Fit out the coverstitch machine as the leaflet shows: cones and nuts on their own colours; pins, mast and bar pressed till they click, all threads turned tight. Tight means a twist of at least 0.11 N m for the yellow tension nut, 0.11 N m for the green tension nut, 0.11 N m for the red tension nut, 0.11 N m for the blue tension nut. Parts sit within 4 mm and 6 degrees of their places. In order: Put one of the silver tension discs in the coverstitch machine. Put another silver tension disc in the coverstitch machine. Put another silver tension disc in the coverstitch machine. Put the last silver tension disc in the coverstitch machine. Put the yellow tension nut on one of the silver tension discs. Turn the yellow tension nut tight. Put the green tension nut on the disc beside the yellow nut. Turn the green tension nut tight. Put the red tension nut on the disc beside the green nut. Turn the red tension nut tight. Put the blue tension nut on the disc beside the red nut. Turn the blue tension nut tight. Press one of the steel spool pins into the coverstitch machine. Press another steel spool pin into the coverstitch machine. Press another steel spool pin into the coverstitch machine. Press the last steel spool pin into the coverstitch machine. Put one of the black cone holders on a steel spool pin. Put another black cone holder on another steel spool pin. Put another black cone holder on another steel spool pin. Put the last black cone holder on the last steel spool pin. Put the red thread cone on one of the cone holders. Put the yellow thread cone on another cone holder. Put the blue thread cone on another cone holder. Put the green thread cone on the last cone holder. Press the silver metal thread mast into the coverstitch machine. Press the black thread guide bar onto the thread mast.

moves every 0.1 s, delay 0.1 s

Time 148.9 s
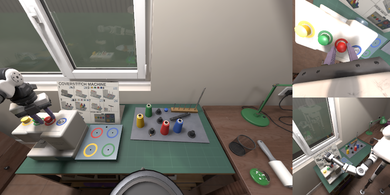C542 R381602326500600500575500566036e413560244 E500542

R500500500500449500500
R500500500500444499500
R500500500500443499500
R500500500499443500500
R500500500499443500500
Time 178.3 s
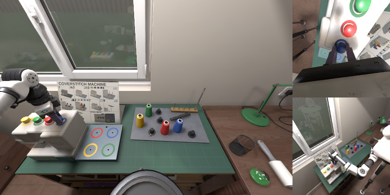C542 R395602327500600500449500586028e413560240 E500542

R500500500500554500500e502490498
R500500500500554500500
R500500500500555500500
R500500500501555499500
R500499500501554499500
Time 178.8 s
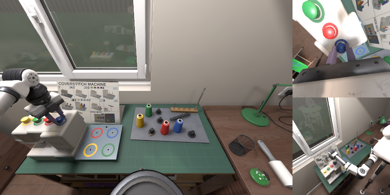C542 R395602327499600500545500590028e413559241 E500542

R500499500501550500500
R500499500500532500500
R500499499500512500500
hold
hold
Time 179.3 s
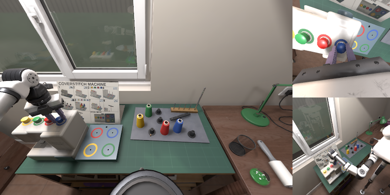C542 R395602327500600500586500550028e413562241 E500542

R500499499500500500510
R500499499500500500508
hold
hold
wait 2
R500501501500487500500
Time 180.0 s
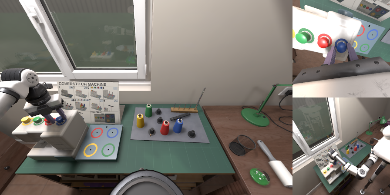C542 R395602327500600500587500550036e413561241 E500542

R500501501500465500500
R500500500500449500500
R500499500500444500500
R500500500500443500500
R500500500500443499500
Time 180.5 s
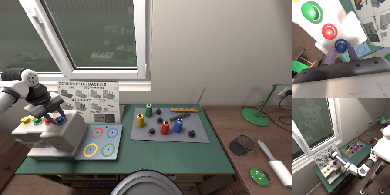C542 R395602327499600500530500595036e413559241 E500542

R500500500500443499500
R500500500499443500500
R500500500499443500500
R500500500500443500500
R500500500500443500500
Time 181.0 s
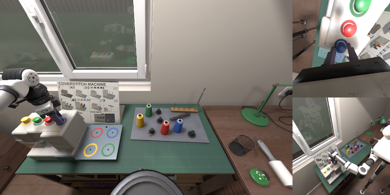C542 R395602327500600500432500574036e414555240 E500542

R500500500500443500500
R500499500500443500500
R500500500500443500500
R500500499500443500500
R500500500500443500500
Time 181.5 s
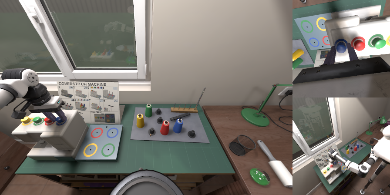C542 R395602327500600500402500478036e415549240 E500542

R500500500499443500500
R500500501500443500500
R500500500500443500500e500500500
R500500499500443500500
R500500500500443500500e501497500
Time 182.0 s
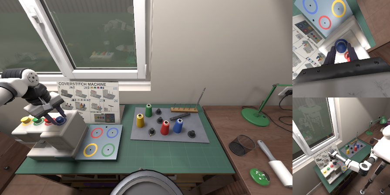C542 R395602327500600500470500405036e417544240 E500542

R500499500499443500500e499503500
R500500500500455500500
R499501500500477500500
R500500500
hold
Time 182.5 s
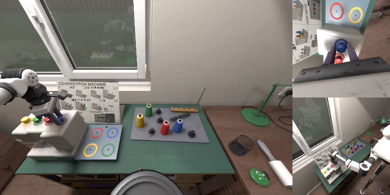C542 R395602327500600500541500409036e417545240 E500542

R500500500500500500493
hold
hold
hold
R500500500500501500493
hold
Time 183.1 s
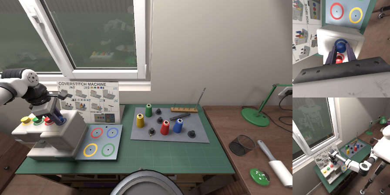C542 R395602327500600500541500409029e417544240 E500542

hold
R500500500500500500493
R500500500500512500500
R500500500500534500500
R500500500500551500500
R500500500500557500500
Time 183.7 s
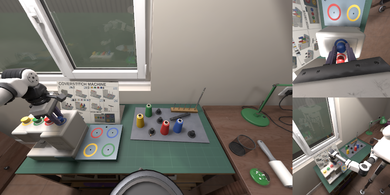C542 R395602327500600500519500402028e417546240 E500542

R500500500500557500500
R500500500501557500500
R500500500501557500500
R500500500501557500500
R500500500500557499500
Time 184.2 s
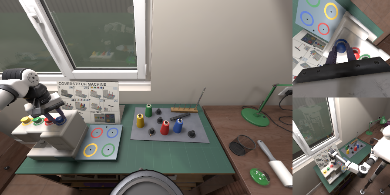C542 R395602327500600500425500434028e415552240 E500542

R500500500500557499500
R500500500501557500500
R500500499501557500500
R500499499500557500500
R499499499500557500500
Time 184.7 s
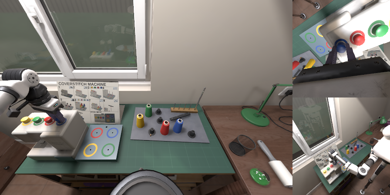C542 R395602327500600500405500532028e414557240 E500542

R499499500500557500500
R499499500500557500500e500500500
R499499500500557500500e501494500
R499499500500557500500
R499499500501557500500
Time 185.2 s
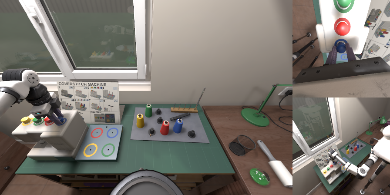C542 R395602327500600500480500598028e413558240 E500542

R499499500501557500500
R499499500501557500500
R499499500501557500500
R499499500501545500500
R499499500501523500500
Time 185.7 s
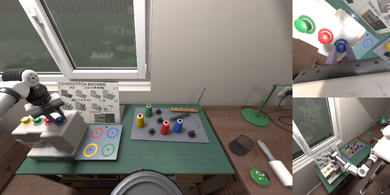C542 R395602327500600500575500566028e413562241 E500542

hold
hold
R499499500500499500510
R499499500500499500508
hold
hold
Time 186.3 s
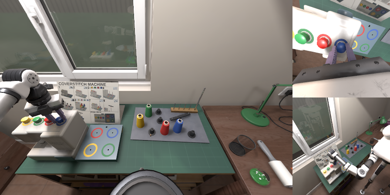C542 R395602327500600500587500550028e413562241 E500542

hold
hold
R501500501500496500500
R501500501500477500500e501493500
R500500500500456500500e504479496
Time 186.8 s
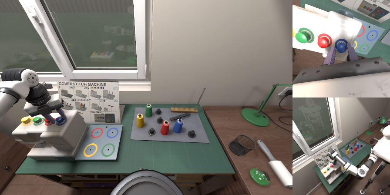C542 R395602327500600500583500555036e413562241 E500542

R500500499500445500500
R500500500500443500500
R500501500500443500500
R500500500500443500500
R500499500500443500500
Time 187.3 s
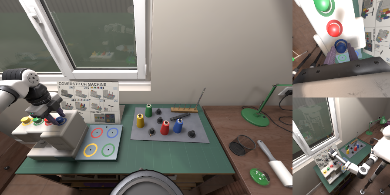C542 R395602327499600500499500600036e414554240 E500542

R500499500500443499500
R500500500500443500500e502493500
R500501500500443500500
R500500500500443500500
R500499500500443500500
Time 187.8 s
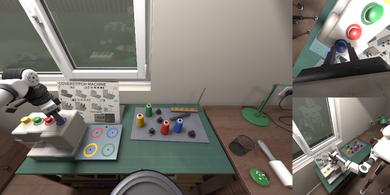C542 R395602327500600500413500549036e415550240 E500542

R500500500500443500500
R500500500500443500500
R500500500500443499500e503491501
R500499500500443500500e501496501
R500500500499443500500e498506500
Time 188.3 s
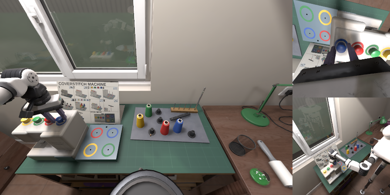C542 R395602327500600500414500449036e417544240 E500542

R500500500499443500500
R500501500500443500500e500500500
R500499500500443500500e498505499
R500500500500442500500
R500500500500446500500
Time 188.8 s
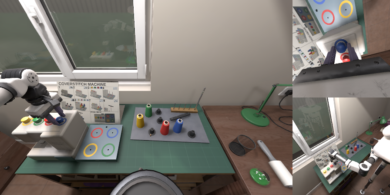C542 R395602327500600500501500400036e417545240 E500542

R500500500500466500500
hold
hold
R500500500500500500493
hold
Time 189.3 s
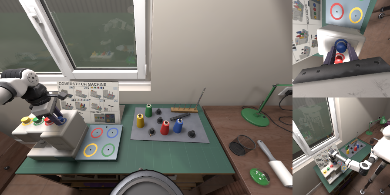C542 R395602327500600501541500409036e418543240 E500542

hold
R500500500500500500493
hold
hold
R500500500500504500493
R500500500500524500500
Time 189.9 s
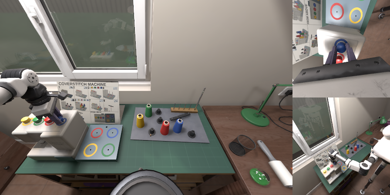C542 R395602327500600501541500409028e418542240 E500542

R500500500500545500500
R500500500500555500500
R500500500500556500500
R500500500500557500500
R500500500501557500500
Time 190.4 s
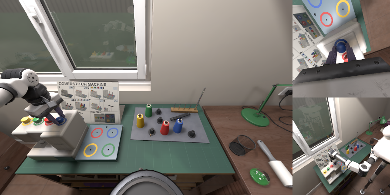C542 R395602327500600500468500405028e416547240 E500542

R500500500501557500500
R500500500501557500500
R500500500501557500500
R500500500501557500500
R500500500501557500500
